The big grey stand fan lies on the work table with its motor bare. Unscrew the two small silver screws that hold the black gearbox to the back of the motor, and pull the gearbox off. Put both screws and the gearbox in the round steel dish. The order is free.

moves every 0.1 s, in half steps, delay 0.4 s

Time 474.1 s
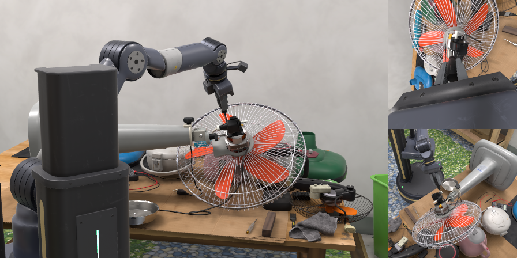C512 R520577692518579558524554419021e453532595

R500496500522592569500
R500498500524594571500
R500498498522594567500
R500498498522594567500
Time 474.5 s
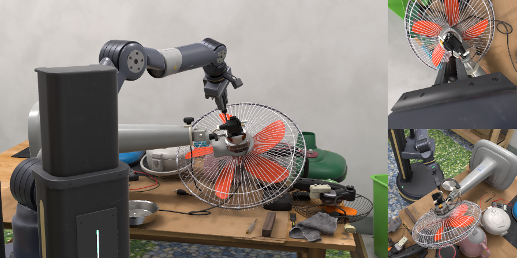C512 R520577692519579559442557442021e452532595

R498498498524594569500
R498498498524594571500
R500498498522594569500
R500500498522596569500
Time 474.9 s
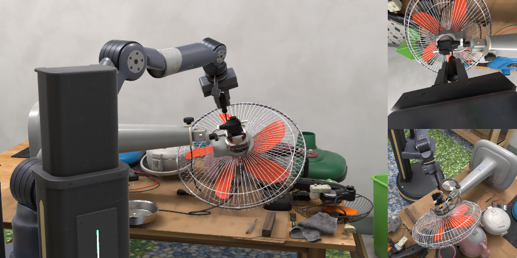C512 R520577692519579559402518508021e452532595

R498498498524594569500
R498498498524596571500
R498498498524596571500
R498500498522594569500
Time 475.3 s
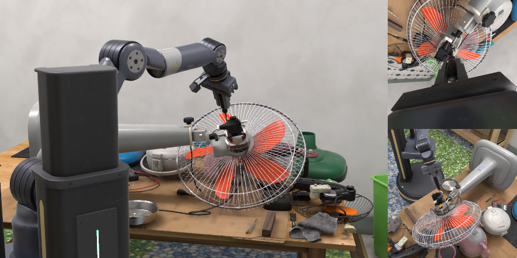C512 R521577692520579558436466569021e452532595

R498498498522594569500
R498498500524594569500
R498498500524594567500
R498500498522594569500
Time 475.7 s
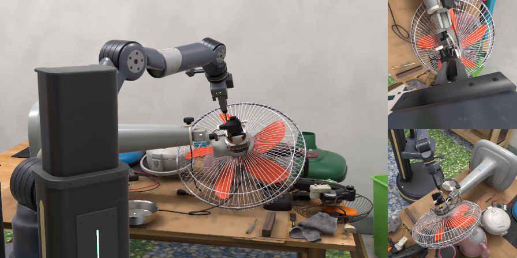C512 R520577691519579558519439577021e452532595

R496498498522596571500
R498498498522594567500
R496498500524596569500
R496498500522590565500
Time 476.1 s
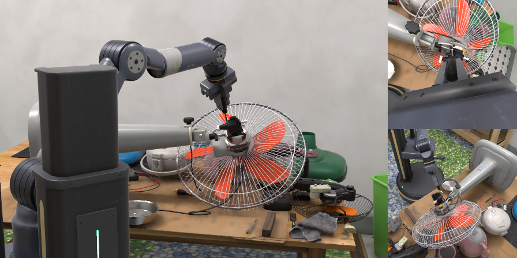C512 R520577692519580557587460528021e453532595

R498498500513556540500
hold
hold
R498498498500500500500
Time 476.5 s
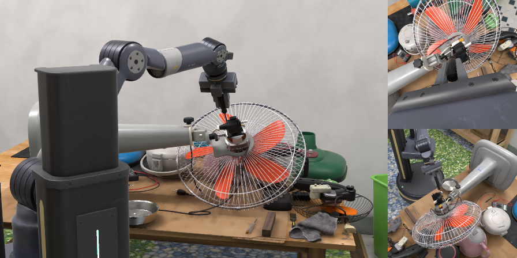C512 R520577692518580558591509459021e453532595

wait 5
R500502502
R500506504498494496500
R500508504491460472500
R500508504484424445500
R500508504478408433500
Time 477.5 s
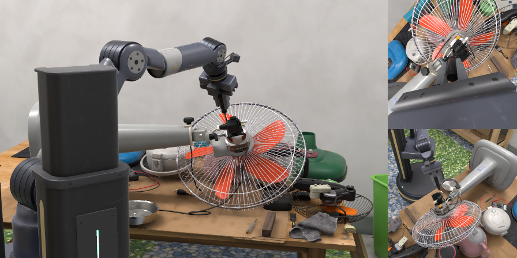C512 R520577692518580557586515452021e453532596

R500508504478406431500
R500508504476404431500
R502506504476404429500
R500506504476402429500
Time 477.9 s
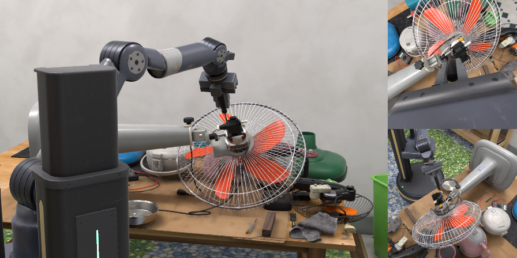C512 R520577692519580557598487486021e453532596

R500508504476404431500
R500508504476404431500
R500508504476406431500
R500508504476402429500
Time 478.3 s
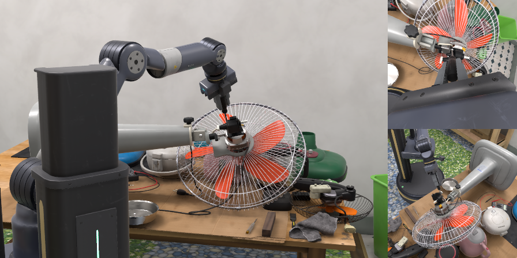C512 R520577692520579557564445554021e452532596

R500508504476404429500
R500508504476404429500
R500508504476404429500
R500508504476404429500
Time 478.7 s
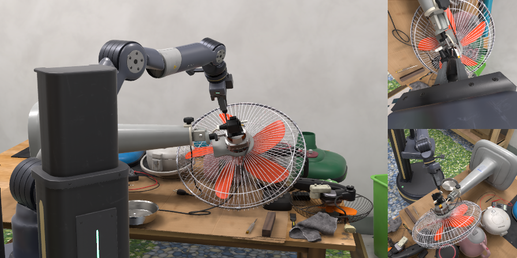C512 R520577692520579558482445581021e452532595

R500508504476406431500
R500508504476406431500
R500508504476404429500
R500508504476404427500
